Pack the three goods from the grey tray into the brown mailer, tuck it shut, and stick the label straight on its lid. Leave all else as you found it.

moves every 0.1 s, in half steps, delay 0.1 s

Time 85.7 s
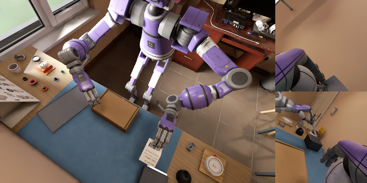C559 R458652328519594471553466422080t515499625i521595625m504594626r488594622e433649424 L531646274463547420520588542000t516458624i521447625m504446625r488451621e619609334

L427498578500504500500e441518470
L425500579500506500500e428520469
L425500579e425526471
L427502578500504500500e417532476
L425502579500504500500e410534481
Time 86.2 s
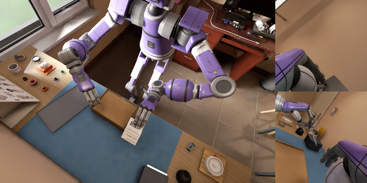C559 R458652328519594472553466422080t515499625i521595625m504594626r488594622e433649424 L511645296460547421522588541000t516458624i521447625m504446625r488451621e603615326

L426504581500504500500e405536487
L428508582500506500500e404542497
L433520583500506500500e420564513
L446532577500506500500e443588531
L471550565e475592541
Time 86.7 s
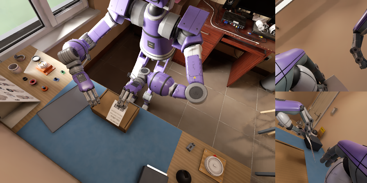C559 R458652328519594471553466422080t515499625i521595625m504594626r488594622e433648424 L491648319456547423524588541000t516458624i521447625m504446625r488451621e578628324

R505502497 L497560545e506580544
R525514476 L511560534e523568545
R546528454 L515558526t501494498r500501500e529558543
R550528449 L513544520e523538530
R541524458 L510530515e511520517
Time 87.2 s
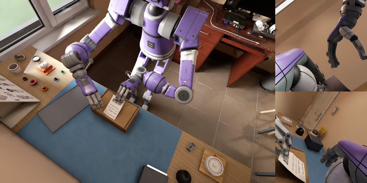C559 R463655323519594472553466422080t515499625i521595625m504594626r488594622e436650420 L489663331455547424524588540000t516458624i521447625m504446625r488451622e578649336

R528518469 L505522511e504510507
R518512481 L503514508
R511504491 L502506503
R505502497 L501502502
hold
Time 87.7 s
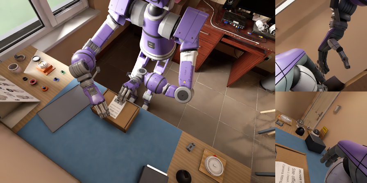C559 R471659315519594472553466422080t515499625i521595625m504594626r488594622e441652413 L490668334455547424524588540000t516458624i521446625m504446625r488451622e579652339

hold
R521506488
R541512475 L500500500500498500500e506510508
R549514469 Le507514514
R549514472 L500500500500498500500
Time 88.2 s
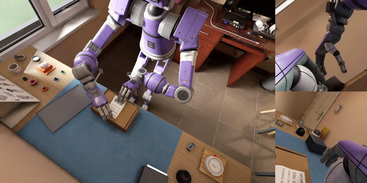C559 R475661313519594472553466422080t515499625i521595625m504594626r488594622e443652411 L490668334455547424524588540000t516458624i521447625m504446625r488451622e580653339

R540514478
R531516482
R520516487
R512516492 Lt500495499i500505498r500502499
R503516498
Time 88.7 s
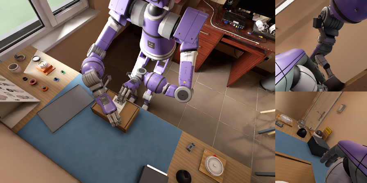C559 R485665307519594472553466422080t515499625i521595625m504594626r488594622e449654406 L490668334456547423524588541000t516458624i521447625m504446625r488451622e580654341

R500516500
R500518500
Lt501493498
hold
hold
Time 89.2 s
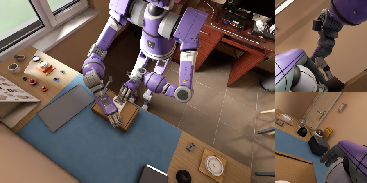C559 R486666306518594472553466422080t515500625i521595625m504594626r488594622e450654405 L490668334456547423524588540000t516459624i521447625m504446625r488452621e580654341

L499496498t500497499i500503499m500501500
L498492497t500501500i500501500m500501500r500501500
L498492497502500499500i500499500m500499500r500499500
Rt500499499 L498494497505502497500t500502500i500498500m500498500r500497500
L498496494511506495500t500502500i500497500m500497500r500496500
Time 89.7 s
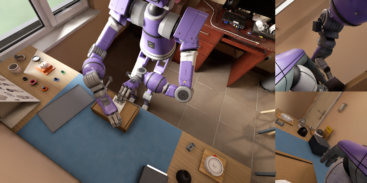C559 R486666306518594472553467422080t515500625i521595625m504594626r488594622e450654405 L490667334456548424524588541000t516460625i521446625m504446625r488453621e580654340

L498498494516508492500t500503500i500496500m500496500r500496500
L499502496518508488500t500508500i500494500m500494500r500492500
L499504498518510488500t500509499m500496500r500492500
Rt500499501 L499504498518510488500t500508499r500491501
L499504498517508486500
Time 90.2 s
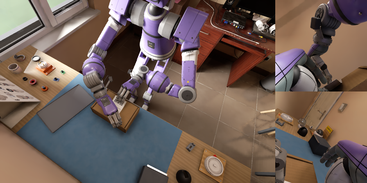C559 R486666306518594472553467422080t515499624i521595625m504594626r488594622e450654405 L490667334456561434534579551012t515467624i521440625m504439625r488444621e584650338

L501502502517510486500t500503500
L502500503517510486500r500499500
Rt500499500 L504500507517508486500t499502501
L506498508515508487500t499500501
L507498510511506491500
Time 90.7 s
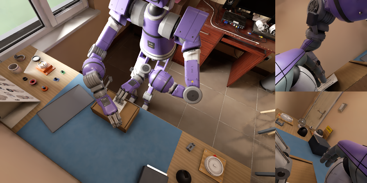C559 R486666306518594472553467422080t515499625i521595625m504594626r488594622e450654405 L490668335460576449548565559016t515470624i521439625m504439625r488438622e587645335

L509496513507504496500t500499500e501492494
L507498510503502498500t500498500e499494496
hold
hold
Rt500499500
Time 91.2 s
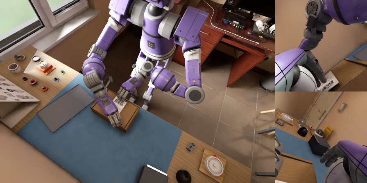C559 R486666306518594472553467422080t515499625i521595625m504594626r488594622e450654405 L492668338462581455553559561014t515468624i521439625m504439625r488438622e588643333

hold
hold
hold
hold
hold
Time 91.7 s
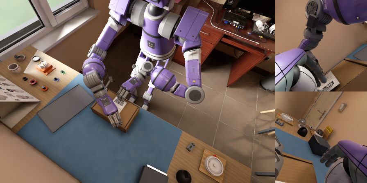C559 R486666306518594472553467422080t515499625i521595625m504594626r488594622e450654405 L492668337462581455553559561014t515468624i521439625m504439625r488438622e588643333

L495482467498504501500t500505500i500494500m500494500r500494500
L495466436497508502500t500511500i500488500m500488500r500490500
L520470422498514501500t500516500i500484500m500485500r500488500
R501516502 L550482421500520500500t500518500i500483500m500484501r500485500e610420499
R509516513 L570486424500522500500t500518500i500483500m500482500r500481500e624412516
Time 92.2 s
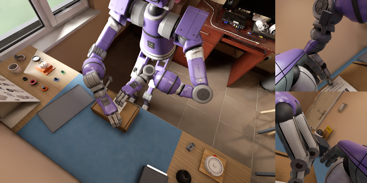C559 R485666306518594472553467422080t515500625i521595625m504594626r488594622e450654405 L493663327459580456556560556034t515478625i521428625m504428625r488429622e596635331

R514516524 L576484427502524499500t500517500i500483500m500482500r500481500
R517516529t503497499 L576480430504524499500t500512500r500486500
R518514531t506495499 L576476430504522499500
R518514531t508493499 L576474430502522499500
R518514531t509492500 L571474433502522499500
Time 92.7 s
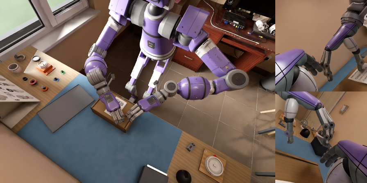C559 R489666312518594471553466422076t510504624i521595625m504594626r488594622e450656409 L513658307451581467568559544079t515500625i521406626m504406625r488405622e625614339

R518514531t509491500 L542486462503514501500
R519514533t510490500
R519514533t510490500
R518514531t509491499
R517514532t508491499
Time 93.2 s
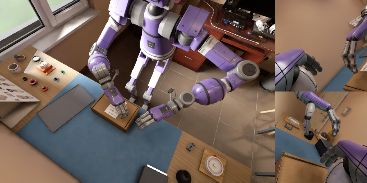C559 R493666319518594471553466423079t514501624i521595625m504594626r488594622e450659415 L522654299448581473572559537080t515501625i521406626m504406625r488405622e632608345

R517516529
R512514521 L500500500
R505510511t505493499
R496482508
R485452510
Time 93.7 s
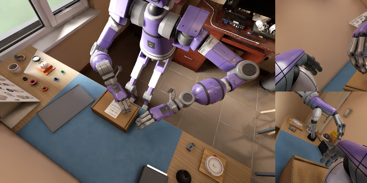C559 R496667325518594472553466422081t517498625i521595625m504594626r488594622e450661418 L522654299448581473572559537080t515501625i521406626m504406625r488405622e632608345

R459446518498506497500t497502500
R436464531498510497500t495506501
R422474538499510498500t495506501
R419476537497510499500t497504500
R421478536497512499500
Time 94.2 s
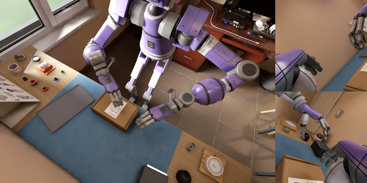C559 R484656331518593470548465420082t517497624i521595625m504594626r488594622e442657424 L522654299448581473572559537080t515501625i521406626m504406625r488405622e632608345

R424480537499512498500
R430482532499510498500
R440484526500508500500e481488537
R459488518500504500500e488492522
R475494512500502500500
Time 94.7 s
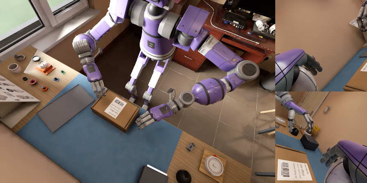C559 R464650340516593466540462416080t515499624i521595625m504594626r488594622e434653437 L522654299448581473572559537080t515501625i521406626m504406625r488405622e632608345

R486498507500502500500
hold
hold
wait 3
L501500502
hold
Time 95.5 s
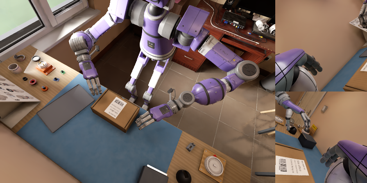C559 R460649341516593466539462416080t515499624i521595625m504594626r488594622e432652440 L522654299448581473572559537080t515501625i521406626m504406625r488405622e632608345

hold
hold
R522512464500496500500
R545526427503490501500
R555532413504488502500
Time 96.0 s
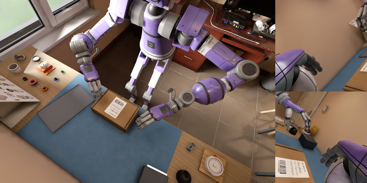C559 R463651336517593466540462417080t515499624i521595625m504594626r488594622e433653437 L522654299448581473572559537080t515501625i521406626m504406625r488405622e632608345

R554530416501490502500
R552528417501490502500
R552530419501488502500
R552530419499488503500
R548530427499492503500
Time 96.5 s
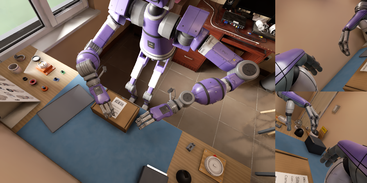C559 R478660314519594471550465421080t515499624i521595625m504594626r488594622e443653414 L523654299448581473572559537080t515501625i521406626m504406625r488405622e632608345

R534530453500496500500
R520528479500498500500
R508524494
R502516499
R500512500
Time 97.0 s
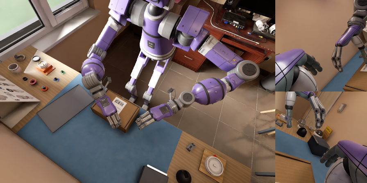C559 R485666305519594472553466422081t515499624i521595625m504594626r488594622e450653405 L523654299448581473572559537080t515501625i521406626m504406625r488405622e632608345

R498506501
R494476506
R488446518497502499500
R471446543497506499500
R455466566499510498500
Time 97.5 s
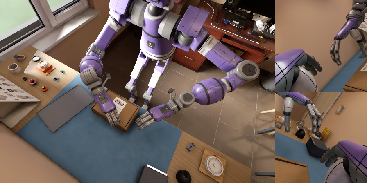C559 R483659308519594471552466422080t515500624i521595625m504594626r488594622e448652405 L523654299448581473572559537080t515501625i521406626m504406625r488405622e632608345

R449478578498510497500
R447480579499510498500
R449482578499510498500
R447480579499510498500
R455484569499510498500e477498571
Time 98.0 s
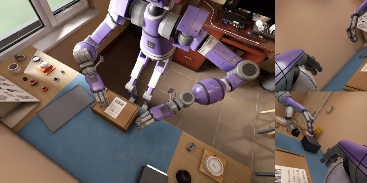C559 R469652329517593467543463418080t515500624i521595625m504594626r488594622e437653424 L523654299448581473572559537080t515501625i521406626m504406625r488405622e632608345

R461486560500508500500e484498562
R473490542500504500500
R480494528500504500500
R490498514
hold
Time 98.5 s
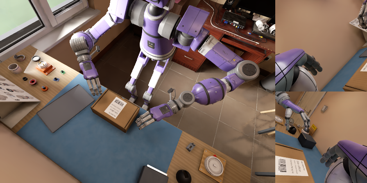C559 R460649341515593465538462416080t515500624i521595625m504594626r488594622e433652439 L523654299448581473572559537080t515501625i521406626m504406625r488405622e632608345

hold
hold
hold
hold
hold
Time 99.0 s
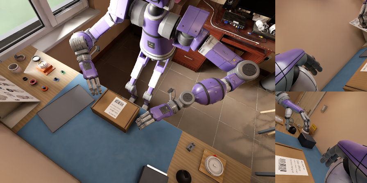C559 R460649341515593465538462416080t515500624i521595625m504594626r488594622e433652440 L523654299448581473572559537080t515501625i521406626m504406625r488405622e632608345

hold
hold
hold
hold
hold
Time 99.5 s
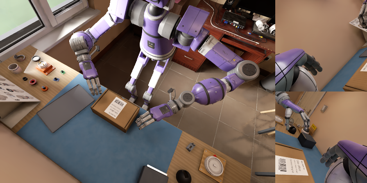C559 R460649341515593465538462416080t515500624i521595625m504594626r488594622e433652440 L523654299448581473572559537080t515501625i521406626m504406625r488405622e632608345

done
